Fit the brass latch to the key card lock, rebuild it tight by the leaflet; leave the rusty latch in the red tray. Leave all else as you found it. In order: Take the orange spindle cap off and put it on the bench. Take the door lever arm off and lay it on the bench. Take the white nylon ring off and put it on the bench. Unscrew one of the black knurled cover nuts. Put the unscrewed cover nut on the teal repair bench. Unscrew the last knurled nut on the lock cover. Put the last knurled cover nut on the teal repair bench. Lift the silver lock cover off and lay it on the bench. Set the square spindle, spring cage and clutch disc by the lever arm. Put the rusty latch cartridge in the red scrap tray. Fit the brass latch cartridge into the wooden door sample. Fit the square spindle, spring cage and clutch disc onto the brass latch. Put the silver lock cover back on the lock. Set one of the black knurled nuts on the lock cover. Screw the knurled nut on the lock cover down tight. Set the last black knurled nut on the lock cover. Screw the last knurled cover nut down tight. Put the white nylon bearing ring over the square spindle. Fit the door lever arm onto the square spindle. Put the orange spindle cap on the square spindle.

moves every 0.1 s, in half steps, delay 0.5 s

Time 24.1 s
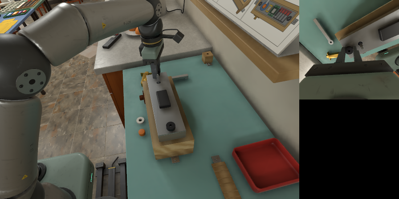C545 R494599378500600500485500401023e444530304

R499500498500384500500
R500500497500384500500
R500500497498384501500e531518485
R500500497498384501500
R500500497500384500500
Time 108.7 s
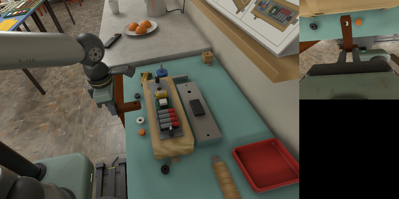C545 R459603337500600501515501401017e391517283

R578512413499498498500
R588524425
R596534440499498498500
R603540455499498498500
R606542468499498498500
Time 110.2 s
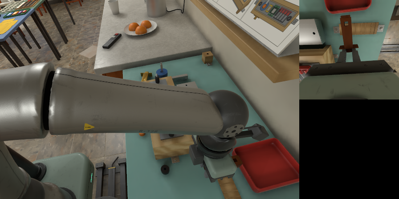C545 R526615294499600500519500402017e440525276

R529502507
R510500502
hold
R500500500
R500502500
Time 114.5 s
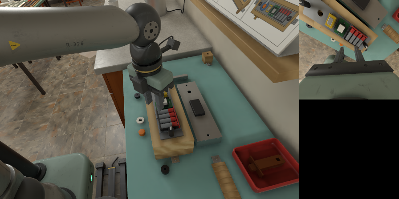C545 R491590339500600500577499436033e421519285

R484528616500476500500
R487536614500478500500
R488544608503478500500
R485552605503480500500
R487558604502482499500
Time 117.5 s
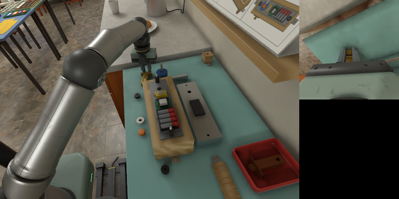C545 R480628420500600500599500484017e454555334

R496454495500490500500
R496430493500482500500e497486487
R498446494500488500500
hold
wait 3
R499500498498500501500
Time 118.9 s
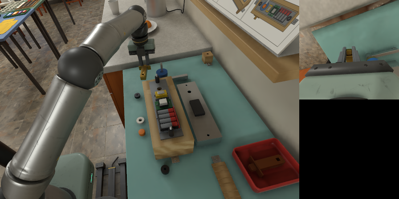C545 R479617418500600500600500493017e453553332

R500498500e461492516
R503490500502500499500e463488512
R504484502504502499500e466488509
R504484502504502499500e472492507
R504488502e481496505
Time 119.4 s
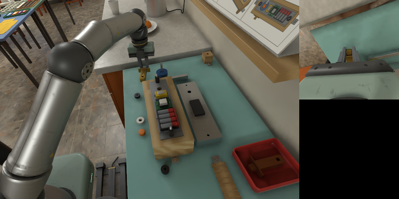C545 R478621418499600497600501494017e446551336

R503492500502500499500e490496503
hold
hold
hold
R488458479500470500500
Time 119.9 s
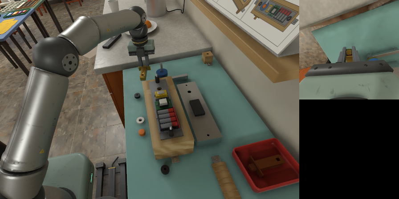C545 R479618418500600500600500493017e437548339

R473418455500440500500
R461412431500426500500
R456438417497418500500
R450462407497414500500
R444480401498410501500
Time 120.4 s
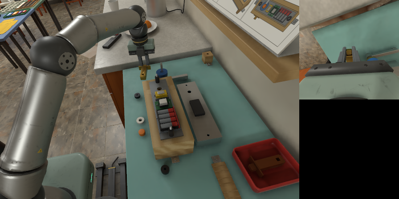C545 R479617418500600500600500496017e436548340

R445500398498410501500
R446514397498412501500
R449530400498416501500
R454542406498422501500
R464554418499434498500
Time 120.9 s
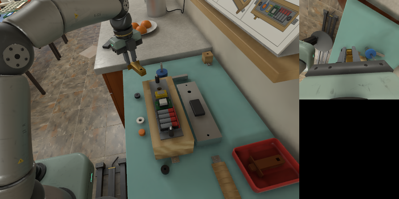C545 R467599397500600500575499566017e429530319

R480560434499448498500
R503550459500468500500
R522532482500486500500
R524514498
R520502502
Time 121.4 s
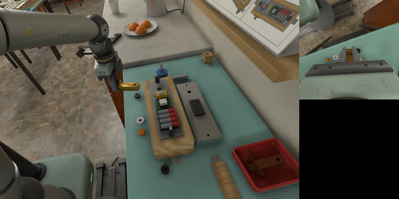C545 R452609368500600500501500600017e413518294

R511500501
hold
hold
R500498500
hold
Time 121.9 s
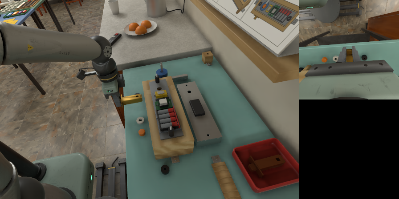C545 R456617363500600500486500599017e414518293

R501498502502500496500
R504498502502498493500
R511498501
R520500502
R517500502
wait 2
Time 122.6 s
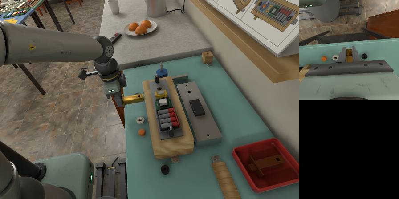C545 R457617363501600500486500599017e414518293

R503500500
R493500498
R490498498
hold
hold
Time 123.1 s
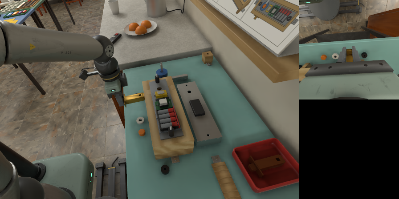C545 R458617363502600500485500599017e415519294

R500500500
hold
hold
R511500501
R521500504
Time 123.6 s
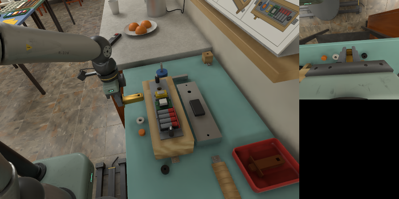C545 R457617363503600501485500599017e413518293

R515500503
R513498503
R513498503500500497500
hold
hold
R503498500
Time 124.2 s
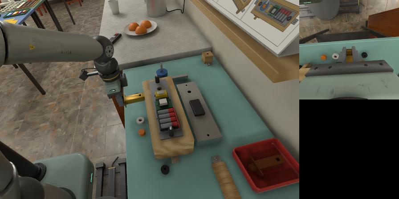C545 R458617363502600500485500599017e415518294

R492498499
R490498498
hold
hold
R500500500499500506500
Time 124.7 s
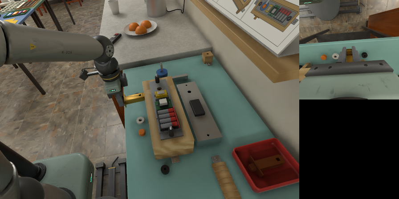C545 R458617363502600500485500599017e415518294

R503500503499500508500
R513500503499500506500
R517500502
R514498501
hold
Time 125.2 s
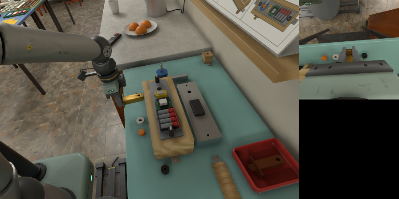C545 R457617363503600501485500599017e413518293

hold
hold
R517500502
R535500505
R550498508
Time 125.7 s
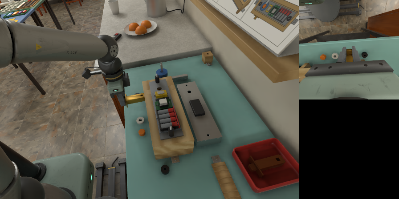C545 R459617364499600500485500599017e416519295

R550498508
R550500508
R545500507
R533498506e513508515
R523498502
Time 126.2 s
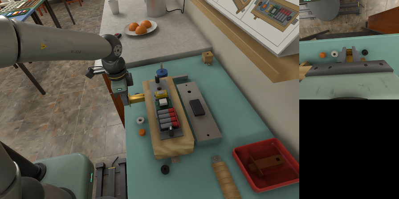C545 R465617364499600500485500599017e420520297

R510500502
hold
hold
R503500500499500498516
hold
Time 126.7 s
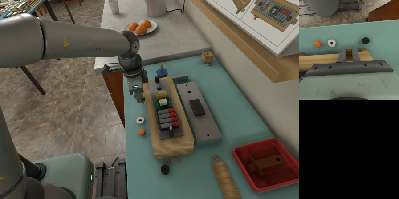C545 R476617366499600500485500599017e426522300

hold
R500500500
hold
hold
R500478500
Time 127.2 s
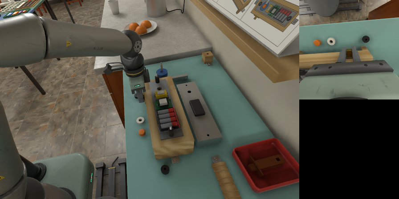C545 R477617366499600500485500599032e426523301

R501454502500504500500
R504438505500528500500
R507434512500558500500
R512442521500580500500
R517452527500594500497
R519464533500600500500
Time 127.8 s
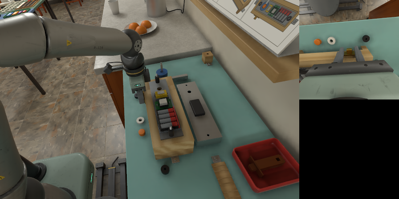C545 R477615366499600499485500599033e426522300

R521470535500602500500
R522480536500602500500
R523484538500602500500
R523488541499602498500
R525492539499602498500
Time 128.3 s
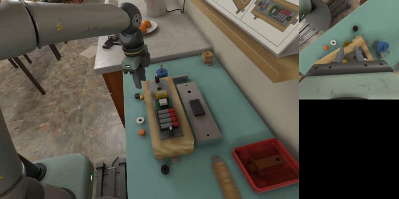C545 R480599370499600500542500591030e425522301

R525494539500600500500
R525496539500600500500
R525502544500602500500e512530552
R527504545500602500497e513536557
R529510548500600500500
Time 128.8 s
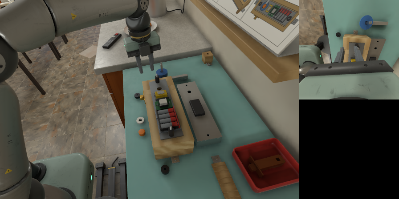C545 R486593381500600500599500517030e429527310

R529516548500594500500
R524522542500568500500
R518524529502538499500
R510516515502516499500
hold
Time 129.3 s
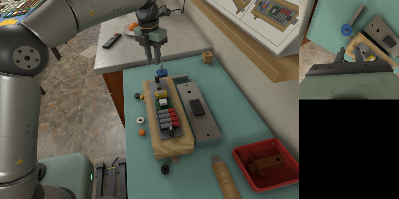C545 R493593392500600500570500429027e433535324

hold
R500498500500500500500
hold
hold
R499510498
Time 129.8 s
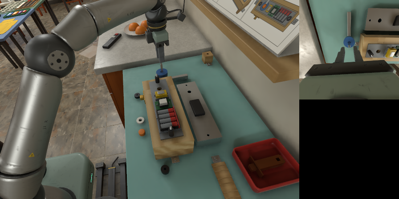C545 R499598401500600500524500403027e438544334

R497522497
R499536498
R500546500
R500548500
R500538500
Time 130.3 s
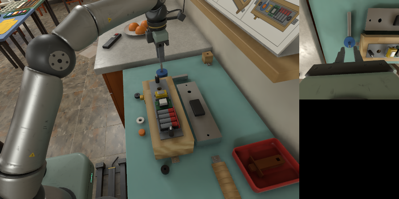C545 R499597402500600500523500403027e439544334

R500524500
R500512500
hold
hold
R500500500500500500473
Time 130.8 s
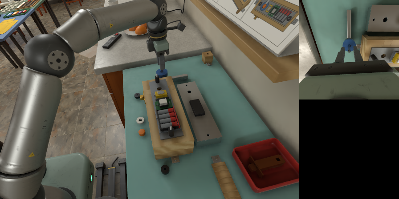C545 R499607401500600500523500403027e438544334

hold
hold
hold
hold
hold
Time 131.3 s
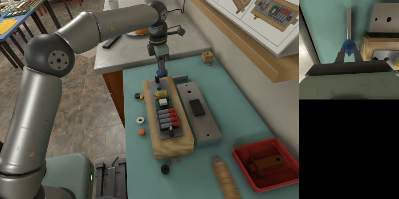C545 R499611401500600500523500403027e438544335

R500472500
R500442500
R501418494
R500406487500502500500
R497398471500506500500
R495400453500508500500
R493416428500508500500
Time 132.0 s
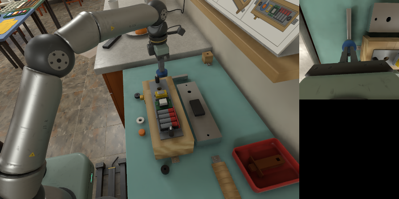C545 R499609401500600500523500403007e438544334

R491438410500506500500
R489468401500506500500
R488498404500506500500
R493526428498504501500
R496542457498502501500
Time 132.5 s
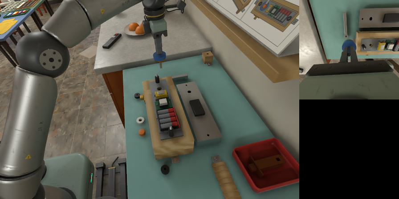C545 R498584395500600500520500402007e437540330

R499542480
R499534493
R500530500
R498528501
R500516500
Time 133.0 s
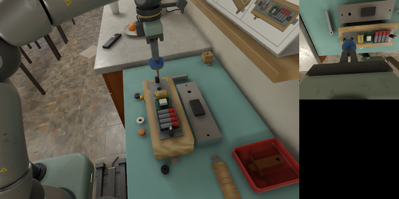C545 R495578371500600500514500401007e427526311

R500504500
hold
hold
R500500500
R500504500
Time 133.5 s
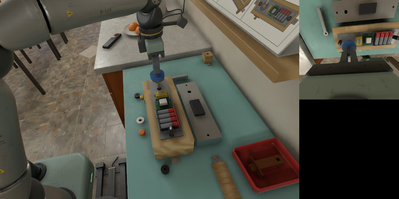C545 R495588368500600500514500401007e426525310

R500514500
R500522500
R500526500
R500524500
R500514500
hold
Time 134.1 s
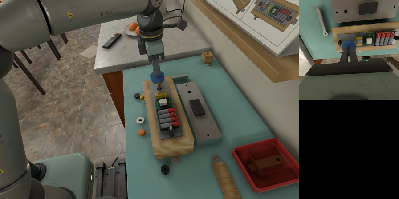C545 R495589368500600500514500401007e426525310

hold
hold
R500510500
R500522500e496502508
R500524500
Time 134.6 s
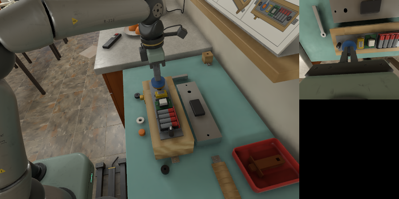C545 R495595369500600500514500401007e427526310

R498516501
R500508500
R500502500
hold
hold
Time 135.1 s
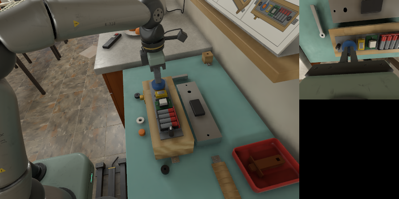C545 R495599369500600500514500401007e426526311

R500500500500500500521
hold
hold
hold
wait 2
R500482500
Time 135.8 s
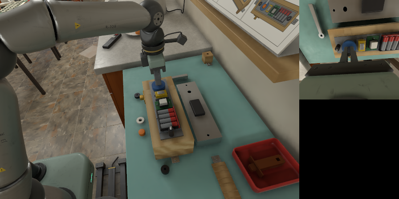C545 R495600369500600500514500401009e426526312

R500464500
R500452500
R502450499500500500503
R512458493502500499500
R529474484502500496518
R554500471501500492500
R574526460501500486522
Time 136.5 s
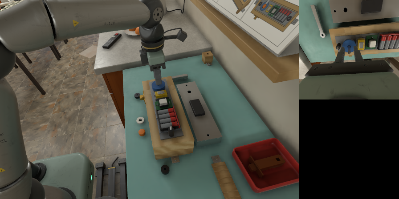C545 R495596369500600500514500401028e426526311

R584548454504500479500
R584558454504500476517
R581566457502502477500
R574568460504502479503
R552560473503500485500
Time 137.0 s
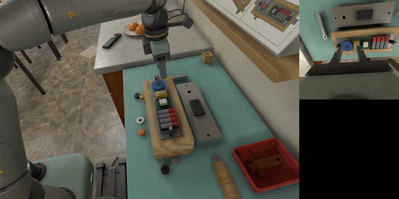C545 R504589364505600501514500401061e429526309

R530544483
R513526494
hold
hold
hold
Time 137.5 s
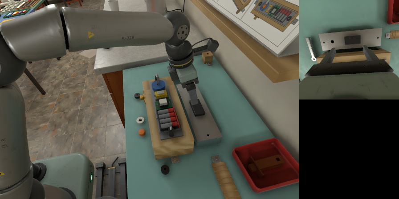C545 R523604353522597503513500401088e432527309

R500520500
R500538500
R500540500
R500530500
R500518500
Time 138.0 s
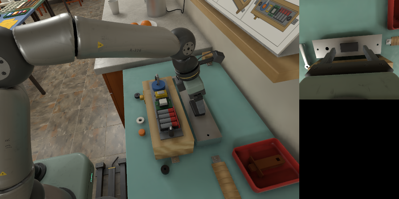C545 R527610351525597504514500401088e435528310

R500508500
hold
hold
R500500500499500498460
R500500500499500498460
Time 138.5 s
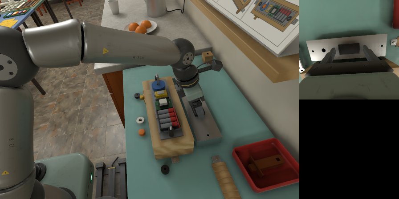C545 R527618351525597504513500401088e436529311

R500500500500500500460
R500500500500500500490
R500500500500500500490
R500500500500500500490
hold
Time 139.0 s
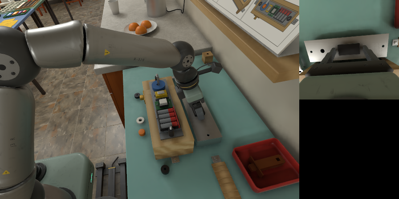C545 R527619351526596503514500401069e436530311

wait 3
R500492500
R502478499
R503442497
R502408496
R488386495
R472382497
R451386497
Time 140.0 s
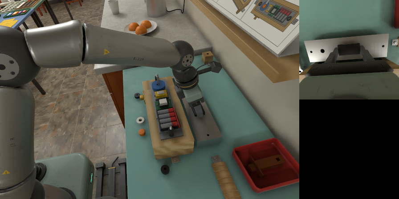C545 R527618351526597503514500401069e436530311

R432398493
R410420488
R399446484
R412482484
R439510488
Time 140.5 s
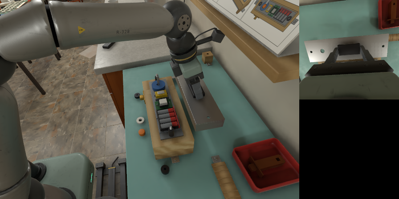C545 R523591350526596503513500401069e430525306

R469526494
R489528499
R498530501
R500528500
R499526498
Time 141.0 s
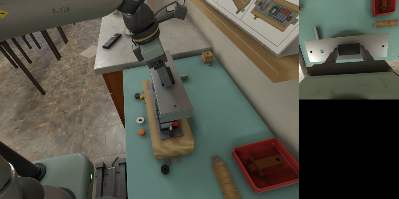C545 R501577346526596503513500401069e414518291

R500522500
R500514500
hold
hold
hold
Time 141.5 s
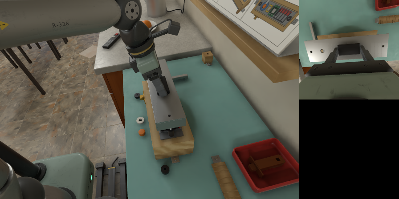C545 R498585346526597503513500401069e412518289

R500500500
R500504500502498499500
R500516500
R499522498
R500516500
hold
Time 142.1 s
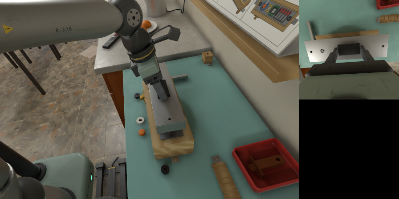C545 R498588346526597503514500401069e412518289

hold
hold
R500500500
R500504500
R500518500
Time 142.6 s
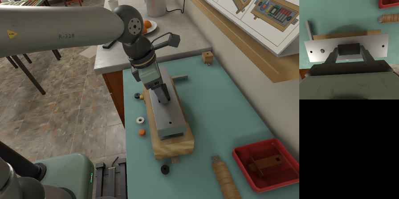C545 R498592346526596504514500401069e412518290

R500530500
R500522500
hold
hold
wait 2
R500500500
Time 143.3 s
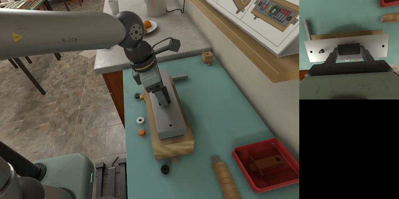C545 R499596346526596504514500401069e413518290

R500506500
R500512500
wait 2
R499500498
hold
R500502500500500500518
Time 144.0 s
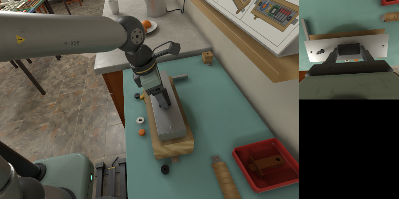C545 R499598346526596504514500401069e413518291

hold
hold
hold
hold
hold
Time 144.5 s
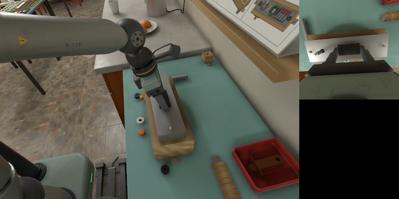C545 R498599346526596504514500401070e414518291

R500486500
R500470497500498500497
R498460476500492503500
R498458450499482506489
R497462417498460507500
R494472391496438511488
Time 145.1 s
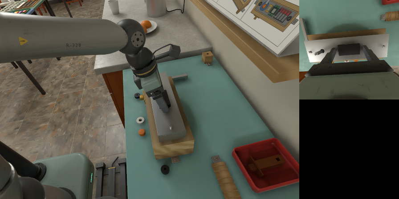C545 R499599346526596504514500401087e414518291

R492494380491422515500
R495522383489414515488
R495556396487414513500
R496582413485416510491
R497602440484422508500
